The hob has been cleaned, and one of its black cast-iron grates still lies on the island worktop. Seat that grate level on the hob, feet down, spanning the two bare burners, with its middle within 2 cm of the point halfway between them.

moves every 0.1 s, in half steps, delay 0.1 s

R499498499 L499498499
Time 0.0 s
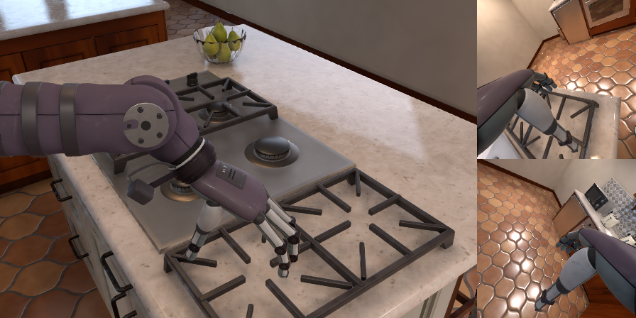C534 R538603251500600500598500478114t515476637i521609641m504609641r487610636l472611618e427551214 L496619363500600499402500521114t515524637i521391641m504391641r487390636l472389618e386558340

Lm500502500
Li498500500m500520499r500512501l500503502
Li496500500m500553482r501549491l498528508
Li495500500m502566459r502571464l501567494
Li496500500m503550444r504561438l505576460
Lr503530450l507547439
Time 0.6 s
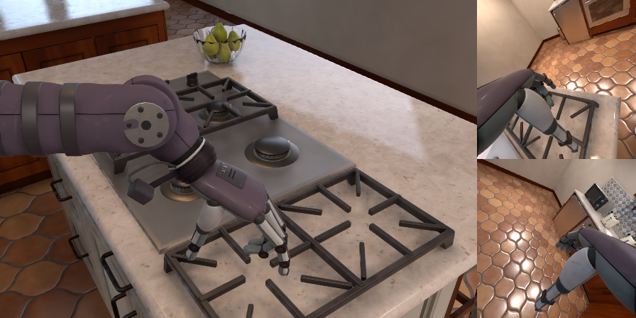C534 R538603251500600500598500478114t515476637i521609641m504609641r487610636l472611618e428551214 L496619362500600499402500521088t515525637i517391641m505453612r489453614l471440622e386558340

Lr501506471l504513453
Lm500501494r500499490l502498483
Lt500499500i500501500r500499495l501499494
L504502507500492500500t500489502i500512500
L517506520500478500500t500487502i500512500
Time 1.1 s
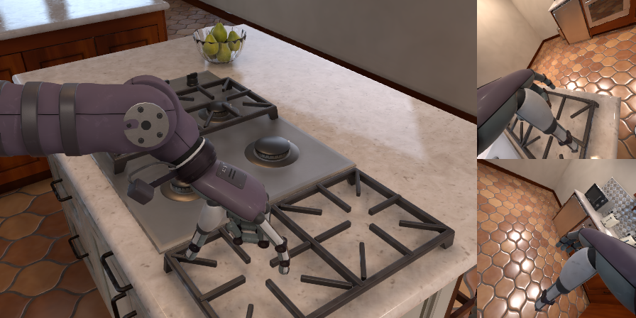C534 R538603251500600500598500478114t515476637i521609641m504609641r487610636l472611618e428551214 L496619363500600499402500521081t515525637i515391641m507465580r491467571l478469565e386558340

L526512533500466500500t500485502i500512500
L533514540500458500500i500512500
L535514542501456499500i500512500
L533514543501456499500i500512494
L533516543501456499500t500496497
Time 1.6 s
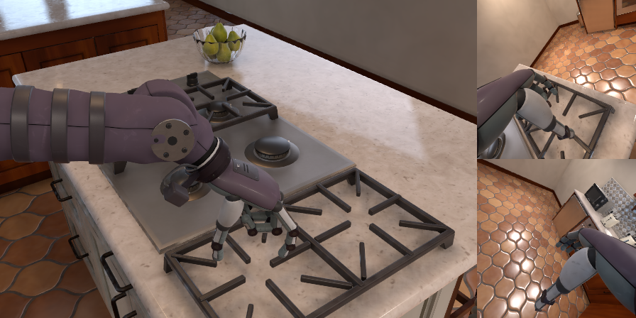C534 R538603251500600500598500478114t515476637i521609641m504609641r487610636l472611618e428551214 L502621370500600499400500495053t515507641i515413640m507465580r491467571l478469563e393554335

L533516543501456499500t500492496i500505493
L535516542501456499500t500489492i500502498
L535514542501456499500t500492501i500509496m500500498r500500498l500499499
L535514542500456500500t500502501i500501498m499500500r500500499l500499500
L535514542500456500500t500499496m500500501
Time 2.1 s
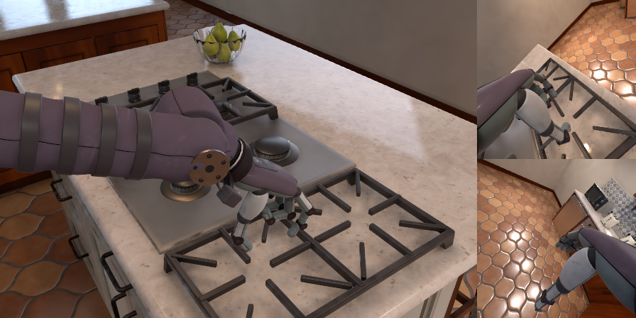C534 R538603251500600500598500478114t515476637i521609641m504609641r487610636l472611618e427551214 L510625380500600499407500462037t515496637i515424632m507465579r491467570l478468562e405549329

L535516542501456499500t500492495i500502501m500500499r500500499l500500499
L532516542501454499500t499498495i500498500m501500500r500500501l500501500
L532516542501454499500t499501497
L532516542501454499500m500500501l500500501
L533518540501456499500
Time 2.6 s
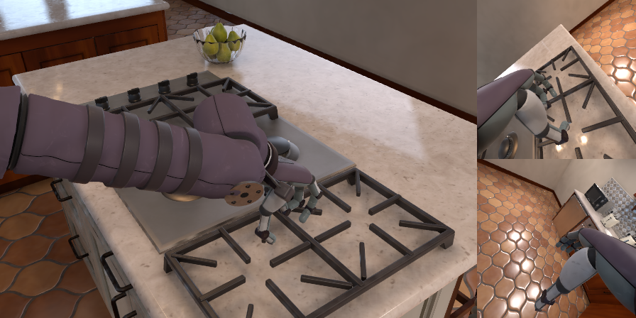C534 R538603251500600500598500478114t515476637i521609641m504609641r487610636l472611618e427551214 L517629389500600499425499433037t515495631i515421631m507465579r491467570l478469562e420547327

L532520542501456499500
L532522542501456499500
L530524540500456500500e559508532
L531528537500456500500e552512545
L529530536501454499500e543516564
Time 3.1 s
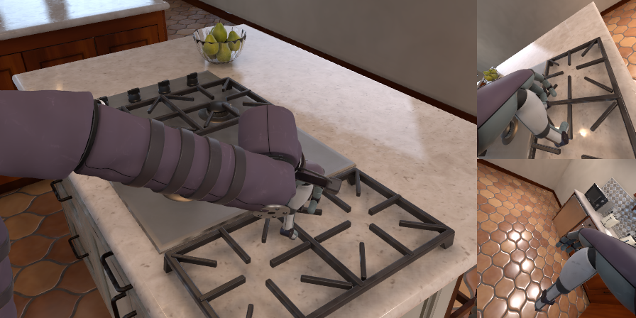C534 R538603251500600500598500478114t515476637i521609641m504609641r487610636l472611618e427551214 L525634398500600499451499413038t515496630i515420631m507465580r491467570l478468563e433548331

L525532532501458499500e528520581
L521528527501462499500e517526592
L514520520501472499500e509524578
L507510510e503516547
Le501506518
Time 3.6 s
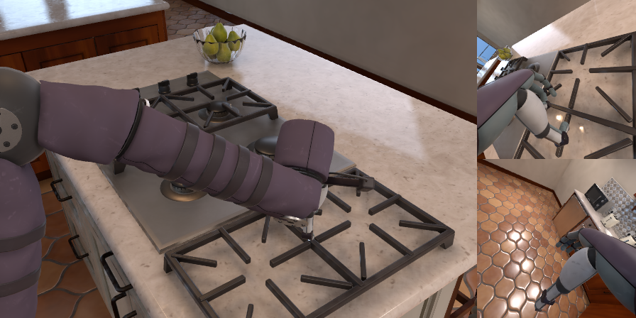C534 R538603251500600500598500478114t515476637i521609641m504609641r487610636l472611618e427551214 L530641405500600499477499403038t515496630i515420631m507465580r491467570l478468563e440552347

hold
hold
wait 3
L496496499
hold
hold
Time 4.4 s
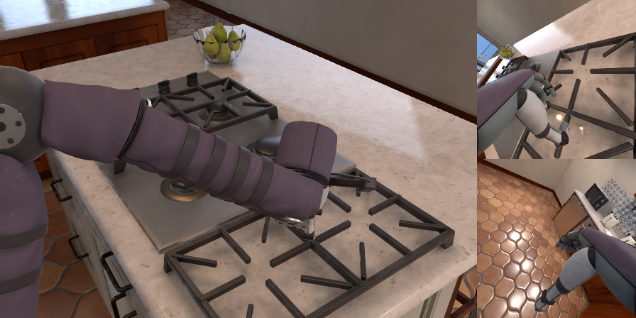C534 R538603251500600500598500478114t515476637i521609641m504609641r487610636l472611618e427551214 L530641405500600500478500402038t515496630i515420631m507465580r491467570l478468563e440553349

L497496497
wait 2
L497502497t500499499i500502498
L497524497t501494492i500505492
L500548497t500495493
L500568497t500496494i500505494
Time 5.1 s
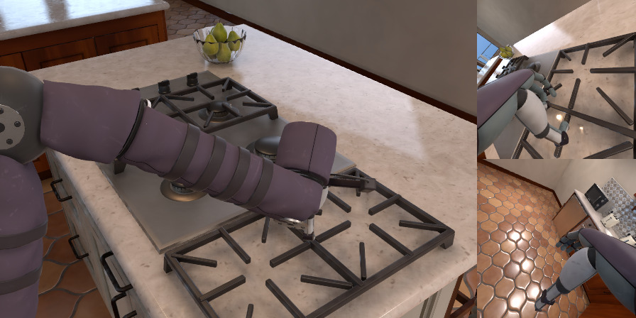C534 R538603251500600500598500478114t515476637i521609641m504609641r487610636l472611618e427551214 L530641405500600500478500402035t515494628i515423628m507465580r491467570l478468563e440553349

L500572497t500495497i500505498
L497562497t500495499i500505500e500530564
L497548497t500495499i500505500e499526551
L497528497t500496500i500505500
Lt500496500i500505500
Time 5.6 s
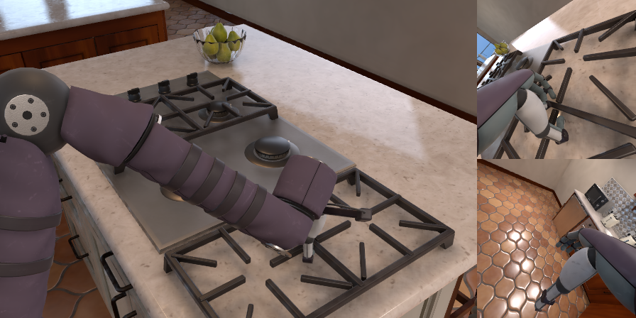C534 R538603251500600500598500478114t515476637i521609641m504609641r487610636l472611618e427551214 L530656405500600500478500402022t515485622i515431623m507465580r491467570l478468563e440559362

L497502497i500505500
Li500505500
Lt501498500i501505500
Li501505500
Lt500503500i501505500
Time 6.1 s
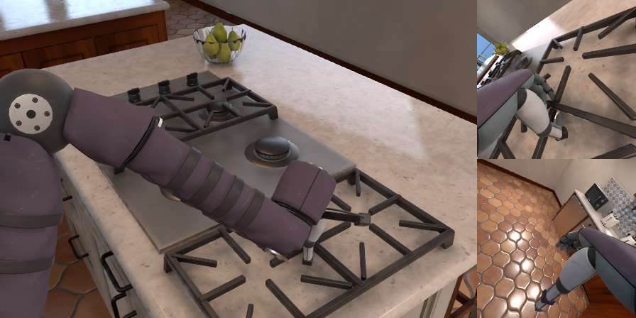C534 R538603251500600500598500478114t515476637i521609641m504609641r487610636l472611618e428551214 L530657405500600500478500402014t515481622i516439623m507465579r491467570l478468563e440559364

Lt500502500i500501500
Lt500495499i500504497m500500499r500500499l500500499
Lt501487497i502510494m500500497r500500496l500500497
Lt501481495i503517490m500500496
Lt501484495i503517490m500500496r500500496l500500497
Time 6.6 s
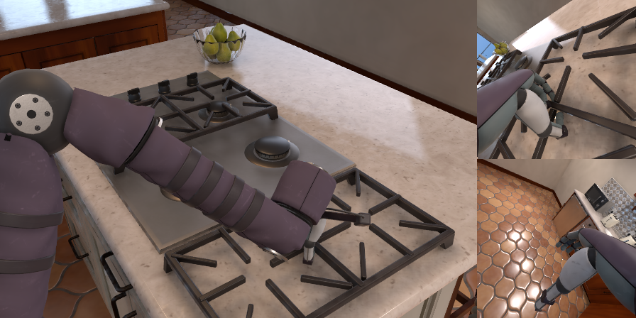C534 R538603251500600500598500478114t515476637i521609641m504609641r487610636l472611618e428551214 L530657405500600500478500402008t516477621i516442622m507465578r491467569l478468561e440560364

Lt501484495i503517491m500500496r500499496l500499497
Lt501484495m500500496l500499497
Lm500500496r500499497l500499497
Li503518491m500500496r500499497l500499497
L497500497m500500496r500499497
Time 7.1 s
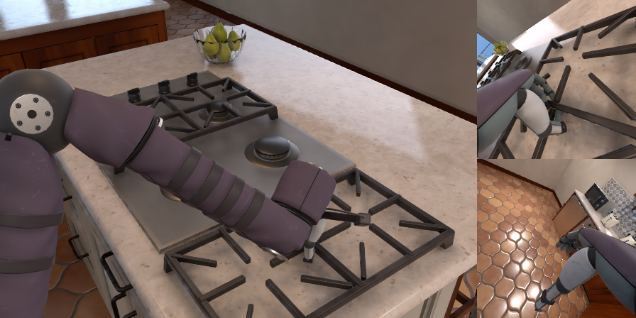C534 R538603251500600500598500478114t515476637i521609641m504609641r487610636l472611618e427551214 L530657405500600500478500402004t516473620i517444621m507464571r491466563l478467557e440560364

L500498497m500499497r500499497l499499497
L507488493
L509474492499502499500m500498498r500499498l499499498
R499500499 L509452492
L509432492
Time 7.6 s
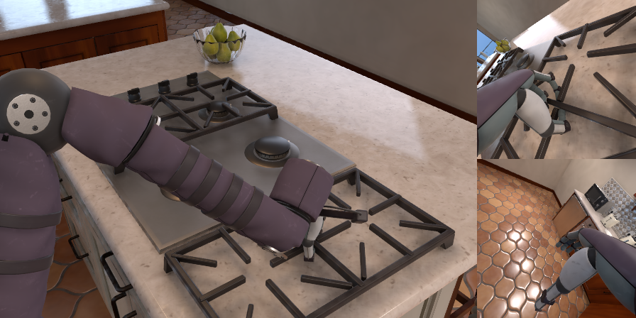C534 R538603251500600500598500478114t515476637i521609641m504609641r487610636l472611618e428551214 L529656405499600500481499402006t523475622i526445623m507463567r491465559l477466553e440559363

L507420493t495482491i493515489r499499499l500499500
R493496496 L504414496503506497500
L499418499
Lt504482489i500518486
R497500497
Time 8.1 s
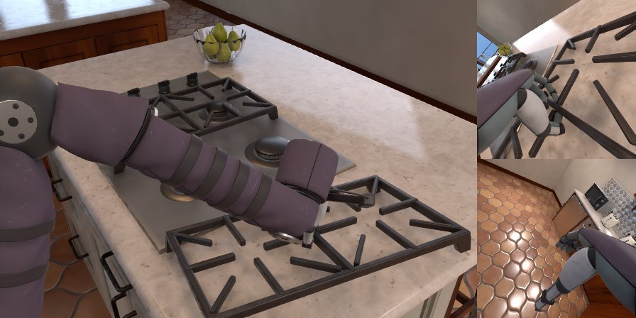C534 R538603251500600500598500478114t515476637i521609641m504609641r487610636l472611618e427551214 L530647404499600500479500402008t512476626i519444625m507462566r490464557l477464552e440554352

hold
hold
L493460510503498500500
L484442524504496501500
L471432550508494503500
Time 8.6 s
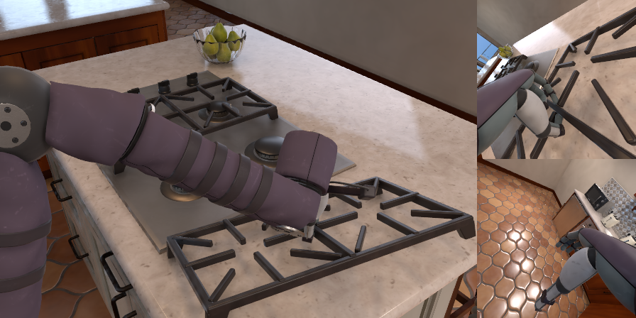C534 R538603251500600500598500478114t515476637i521609641m504609641r487610636l472611618e427551214 L530644405500600500478500402009t511478626i518445623m507462566r490464557l477464552e440553349

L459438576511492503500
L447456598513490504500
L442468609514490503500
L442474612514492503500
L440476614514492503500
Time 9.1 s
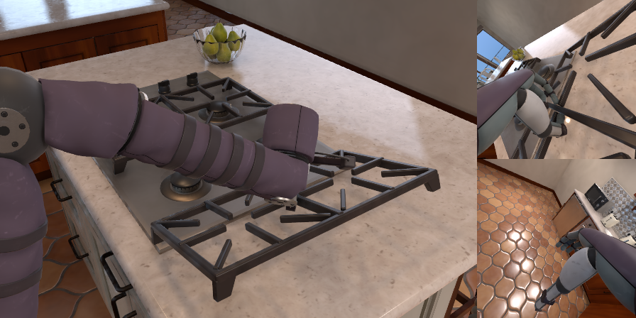C534 R538603251500600500598500478114t515476637i521609641m504609641r487610636l472611618e427551214 L522637422497600508483508402010t516479627i517445624m507462566r490464557l477464552e439552347

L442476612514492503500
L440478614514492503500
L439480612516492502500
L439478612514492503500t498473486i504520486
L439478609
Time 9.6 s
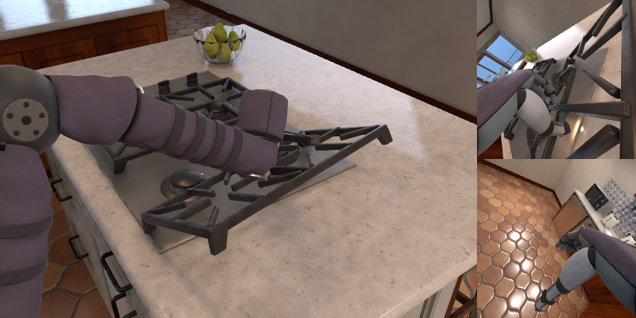C534 R538603251500600500598500478114t515476637i521609641m504609641r487610636l472611618e427551214 L509637447493598519489518402009t521479626i517447624m507462566r490464557l477464552e438555355

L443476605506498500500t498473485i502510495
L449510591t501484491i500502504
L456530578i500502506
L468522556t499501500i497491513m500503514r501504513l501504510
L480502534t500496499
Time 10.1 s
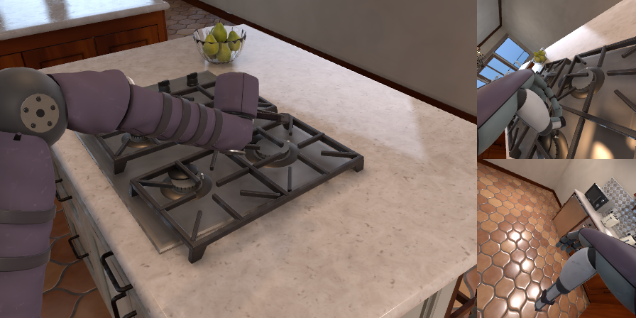C534 R538603251500600500598500478114t515476637i521609641m504609641r487610636l472611618e427551214 L498636469491597523491522403000t518465622i520463611m507462566r490464557l477464552e436560366

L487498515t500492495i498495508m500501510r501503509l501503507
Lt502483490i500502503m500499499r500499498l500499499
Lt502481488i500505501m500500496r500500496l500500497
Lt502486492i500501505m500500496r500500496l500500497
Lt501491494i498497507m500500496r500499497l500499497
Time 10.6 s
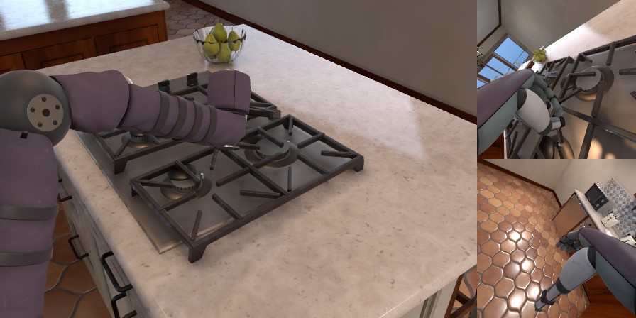C534 R538603251500600500598500478114t515476637i521609641m504609641r487610636l472611618e427551214 L495637474491597523491522403000t517465624i520463613m507465575r491467566l478468559e435562369

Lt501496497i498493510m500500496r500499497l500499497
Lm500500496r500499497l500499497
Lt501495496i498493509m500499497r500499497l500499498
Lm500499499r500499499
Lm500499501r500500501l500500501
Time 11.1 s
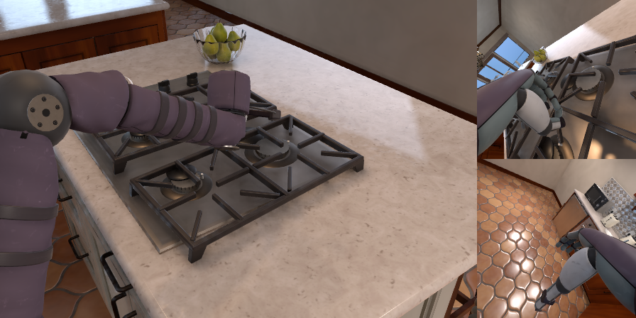C534 R538603251500600500598500478114t515476637i521609641m504609641r487610636l472611618e427551214 L495637474491597523491522403000t517467625i520463614m507465570r491466561l478467555e435562369

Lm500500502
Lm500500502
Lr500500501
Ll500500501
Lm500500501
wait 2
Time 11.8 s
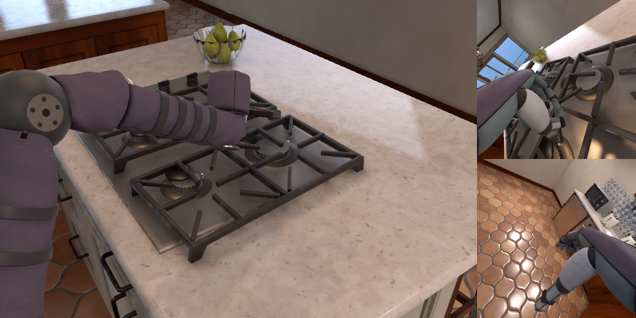C534 R538603251500600500598500478114t515476637i521609641m504609641r487610636l472611618e427551214 L495637474491597523491522403000t517467625i520463614m507464571r491466563l478467557e435562369

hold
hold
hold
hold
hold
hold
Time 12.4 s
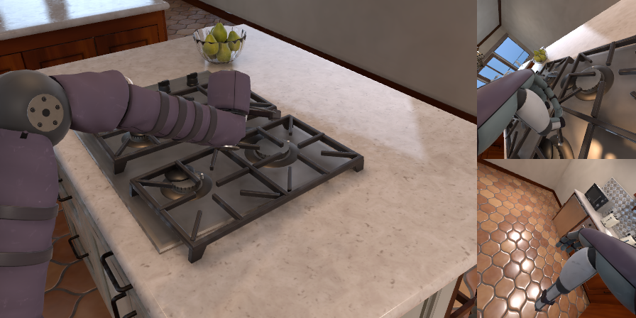C534 R538603251500600500598500478114t515476637i521609641m504609641r487610636l472611618e427551214 L495637474491597523491522403000t517467625i520463614m507464572r491466563l478467557e435562369

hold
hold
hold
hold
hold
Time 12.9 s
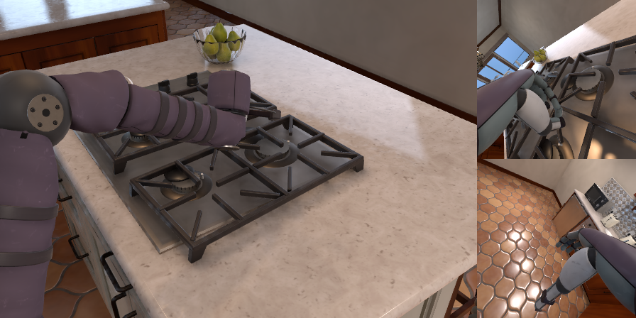C534 R538603251500600500598500478114t515476637i521609641m504609641r487610636l472611618e427551214 L495637474491597523491522403000t517467625i520463614m507464572r491466563l478467557e435562369

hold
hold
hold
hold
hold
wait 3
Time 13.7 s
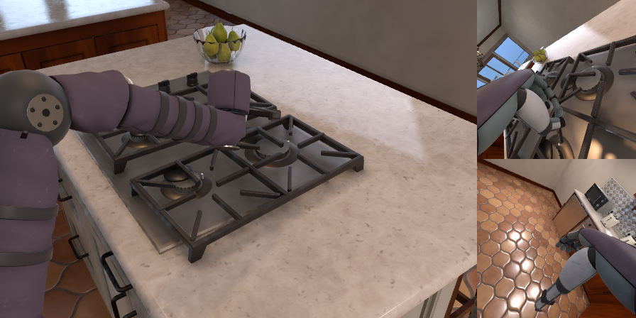C534 R538603251500600500598500478114t515476637i521609641m504609641r487610636l472611618e427551214 L495637474491597523491522403000t517467625i520463614m507464572r491466563l478467557e435562369

hold
hold
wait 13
L507500490494500506500t501496497i498492509
L519504482486502511500t500506502i497483512m499500503r500501503l500501502
L529508472481504515500t498520505i495470516r500502506l500501505
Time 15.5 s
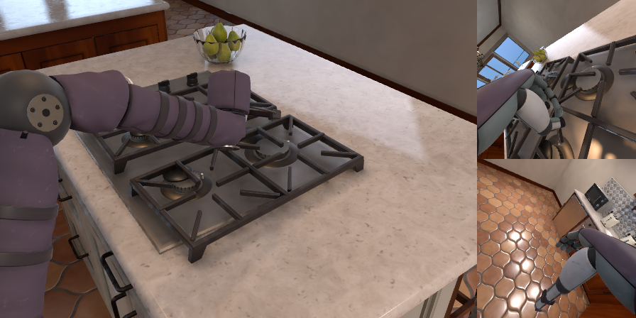C534 R538603251500600500598500478114t515476637i521609641m504609641r487610636l472611618e427551214 L495637474491597522491521403000t517467625i520463614m507464572r491466563l478467557e435562369

L530510471478504518500t500526505i496468515r500501506l500501505
L529510469480502517500t497518503i498473507m500500503r500501504l500501504
L526508472481502515500t497511501m500501505
L516504479487502510500t497505500
Lm500500503
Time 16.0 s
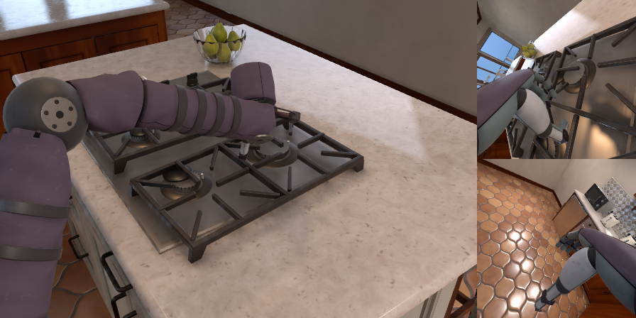C534 R538603251500600500598500478114t515476637i521609641m504609641r487610636l472611618e427551214 L501639467480598508487505401033t514492630i515423631m506465577r491468570l478468563e438567376

hold
L499498499t501500500
Lt503500500
Lt502500500
hold
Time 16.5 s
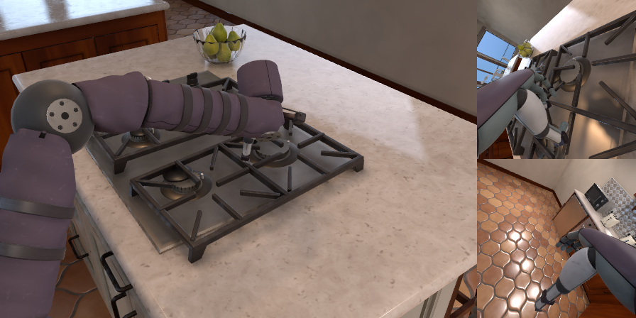C534 R538603251500600500598500478114t515476637i521609641m504609641r487610636l472611618e427551214 L503640466478597505486502401037t514495630i515421632m506465580r491468570l478469563e439569377

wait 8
L497522497t500495493i500505493
L497550497499500501500
L497572497t500496493i500504492
L497576500t500497497i500504497e500526528
L499564499t500495498i500504498e497522525
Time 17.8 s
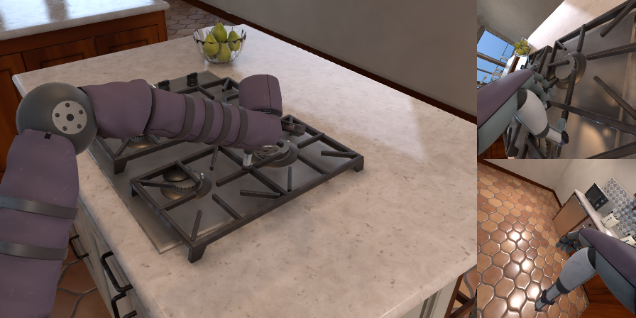C534 R538603251500600500598500478114t515476637i521609641m504609641r487610636l472611618e427551214 L502648466477597505486501401029t515490623i515426623m506465580r491468570l478469563e439570379

L497550497i500504500
L497528497t500494500i500505500
Li500505500
Li500505500
Li500505500
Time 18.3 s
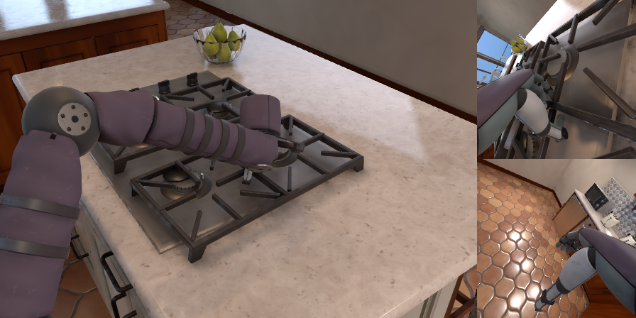C534 R538603251500600500598500478114t515476637i521609641m504609641r487610636l472611618e427551214 L502656466477597505486502401018t515482622i515434623m506465579r491468570l478469563e439573382

Lt501499500i501505500
Lt501498500i501505500
Lt500503500i501505500
L497504497t500500499i500501499
Lt500495498i500504497m500500499r500500499l500500498
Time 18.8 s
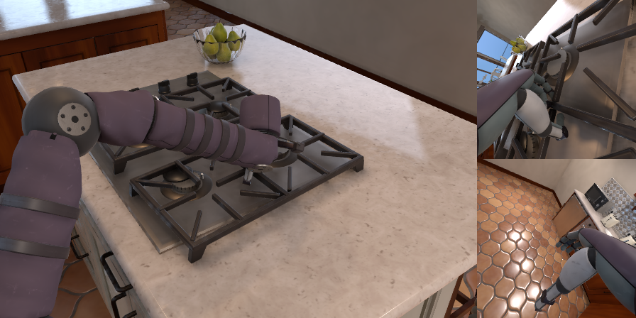C534 R538603251500600500598500478114t515476637i521609641m504609641r487610636l472611618e427551214 L502656466477597505486502401015t515482622i516440623m507465579r491468570l478469563e439573382

L497504497t501487497i502510494m500500496r500500496l500500497
Lt501482495i503517491l500500497
Lt501485496m500500496r500500496l500500497
Lt501485496i503516493m500500496r500499496l500499497
Lt501485496i503516493m500500496l500499497
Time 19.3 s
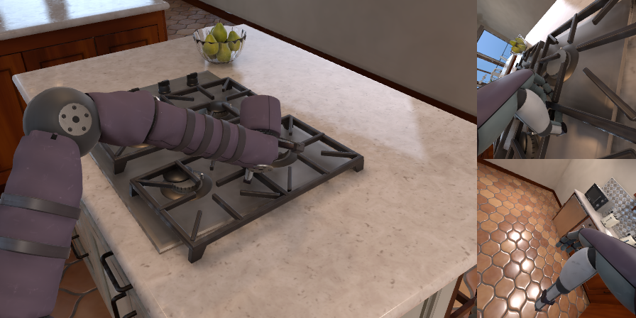C534 R538603251500600500598500478114t515476637i521609641m504609641r487610636l472611618e427551214 L503656466477597505486502401005t516474620i517444620m507464574r491468565l478468559e439573382

Li503517492m500500496r500499497l500499497
Lm500500496r500499497l500499497
Lm500499496r500499497l500499497
hold
Lt502486495m500499498r500499498l499499498
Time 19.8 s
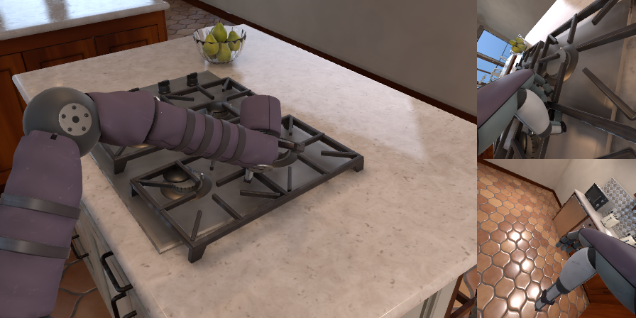C534 R538603251500600500598500478114t515476637i521609641m504609641r487610636l472611618e427551214 L503656466477597505486502401004t516473621i517444621m507464567r491466560l478467554e439573382

L496498499
L496494499m500499499r500498498l499499499
L496486499
L496478499
L496468499
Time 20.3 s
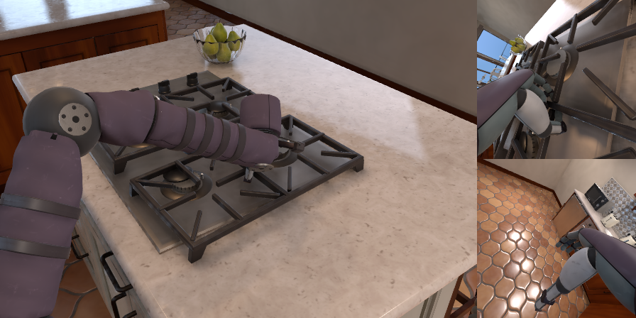C534 R538603251500600500598500478114t515476637i521609641m504609641r487610636l472611618e427551214 L503656466477597504486501401005t516473621i517443622m507462566r491464558l477465552e439573382

L496458499
L496448499
L499442499t501484492i503517488l500499499
L500440500
L504450499504500499500
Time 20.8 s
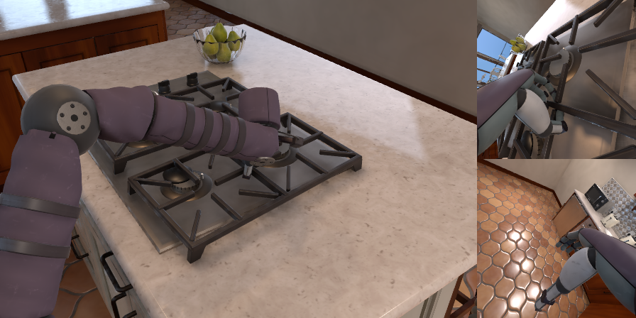C534 R538603251500600500598500478114t515476637i521609641m504609641r487610636l472611618e427551214 L501653466476597504486500401006t521474623i523444625m507462566r491464558l477465552e439572381

L506446497
Lt494482491i491515487
L503460497
hold
R497500497 L503476492i490514487
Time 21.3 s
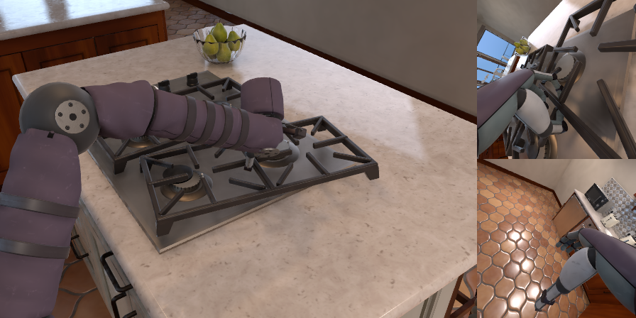C534 R538603251500600500598500478114t515476637i521609641m504609641r487610636l472611618e427551214 L502648466476597505487502401004t517473623i530446625m507462566r491464558l477464551e439570379

L507472482500498497500
L513468471501496499500
L522466454501494499500t507481491i497524484
L532468438501492499500e507494490
L535474430501492499500e509496492
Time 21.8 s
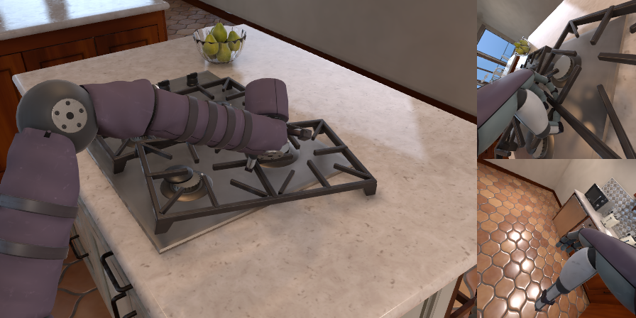C534 R538603251500600500598500478114t515476637i521609641m504609641r487610636l472611618e427551214 L505646460476597504488502401005t511472623i520443626m507462566r491464558l477464551e440569377

L535476427501490499500t508477489i503525482e511496492
L537476426500492500500e517496489
L538476424500492500500e519496490
L539476423500492500500e518498493
L538478424500492500500e520500495
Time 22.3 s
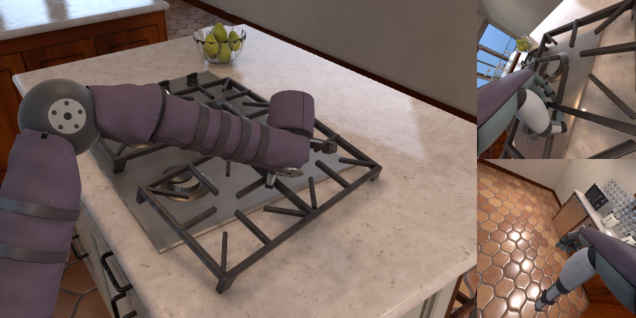C534 R538603251500600500598500478114t515476637i521609641m504609641r487610636l472611618e427551214 L513646445477597503494502400006t517474625i516444627m507462566r491464558l477464551e441567374

L534480428500492500500e520504497
L531480437500494500500e518504499
L525480445500496500500e517504500
L522480454499498499500e514504500
L516480465499498499500e511504500
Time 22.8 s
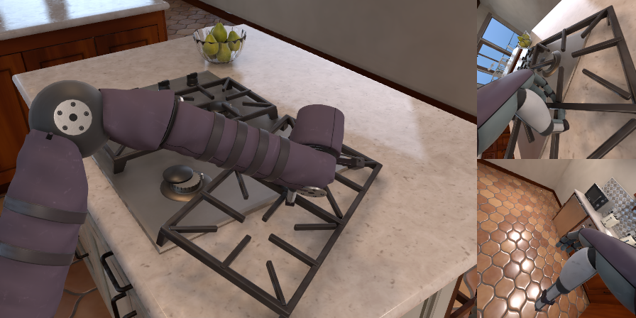C534 R538603251500600500598500478114t515476637i521609641m504609641r487610636l472611618e427551214 L520646432476597502499502400005t521473624i516444628m507462566r491464558l477464551e445567374

L509478478e508502500
L503478489e506502500
Le504500501
hold
hold
L499478499501500499500
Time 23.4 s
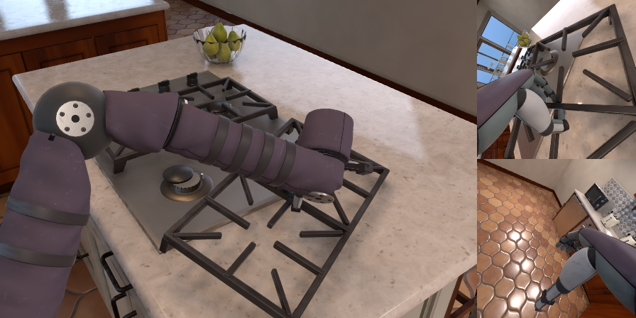C534 R538603251500600500598500478114t515476637i521609641m504609641r487610636l472611618e427551214 L522646428476597501500501400005t521473625i516444628m507462566r491464558l477464551e446568374

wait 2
L500478497500502500500
L500478497500506500500
L500480497501510499500
L500480497501514499500
L500480497501516499500
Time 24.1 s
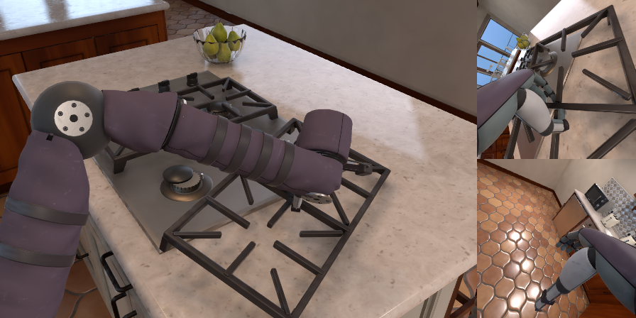C534 R538603251500600500598500478114t515476637i521609641m504609641r487610636l472611618e427551214 L523646428476597502497502400005t521473624i516444628m507462566r491464558l477464551e446567373

L500480497500520500500
L500480497500524500500
L501480499501526499500
L501480499501526499500
L500480500501524499500
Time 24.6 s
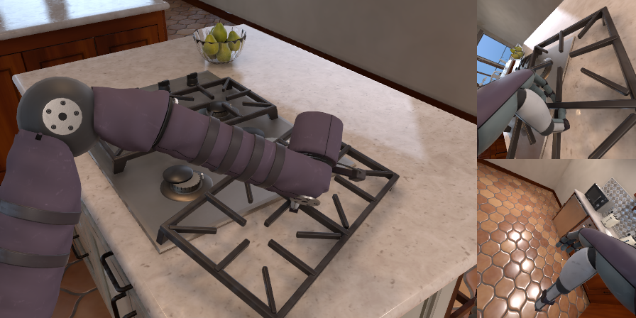C534 R538603251500600500598500478114t515476637i521609641m504609641r487610636l472611618e427551214 L523647428477597506482501402005t522472624i516444628m507462566r491464558l477464551e443565370

L499480499501524499500
L499480499501522499500
L500480497501518499500
L500480497501514499500
L500480497501510499500
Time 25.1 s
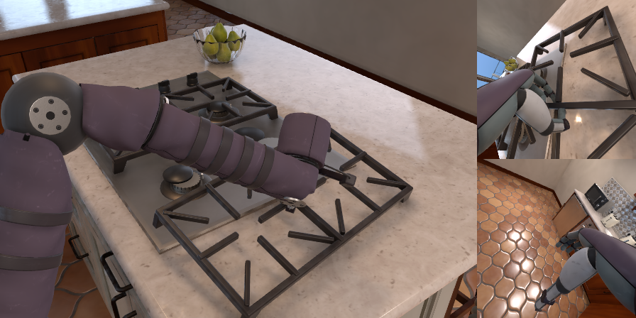C534 R538603251500600500598500478114t515476637i521609641m504609641r487610636l472611618e427551214 L523647429478597509467501406005t522472624i516443628m507462566r491464558l477464551e441562367

L500478497501508499500
hold
hold
hold
L497484497500504500500
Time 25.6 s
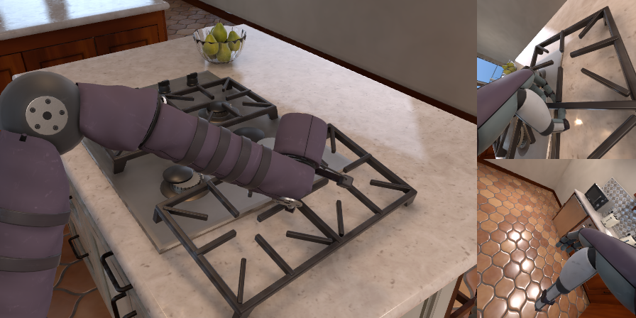C534 R538603251500600500598500478114t515476637i521609641m504609641r487610636l472611618e427551214 L523647429479597510463502407005t522473624i516443628m507462566r491464558l477464551e441561365

L497488497500508500500
L496494496500510500500
L497496494501512499500
L499498496501512499500
L499500496501512499500
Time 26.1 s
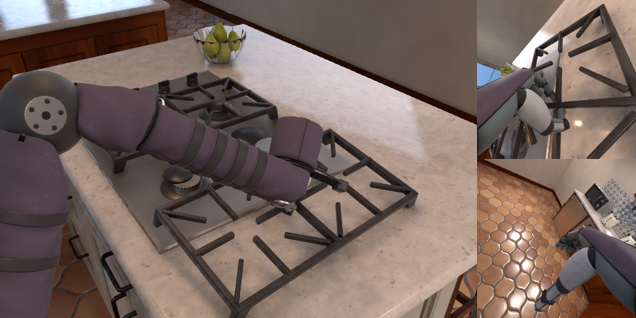C534 R538603251500600500598500478114t515476637i521609641m504609641r487610636l472611618e427551214 L523649429479597511458501409004t522472624i515443629m507462566r491464558l477464551e440561365

L499502496
L499500496503506500500
L499498496
L499496496i507528479
L497492494
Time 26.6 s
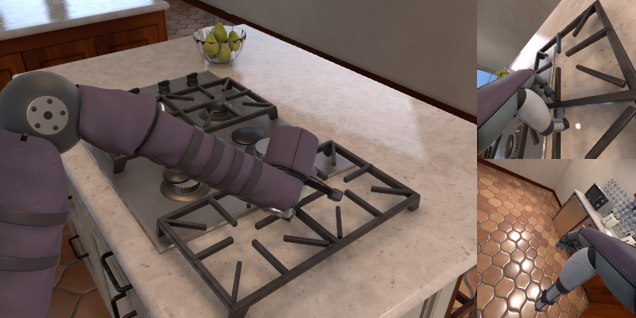C534 R538603251500600500598500478114t515476637i521609641m504609641r487610636l472611618e427551214 L523653429480597511454501411004t522471623i515442629m507462566r491464558l477464551e440561366

L496490496
hold
hold
L494506497t498484493i505522486
Lt499494498i502508496
Lt500501500i500499500
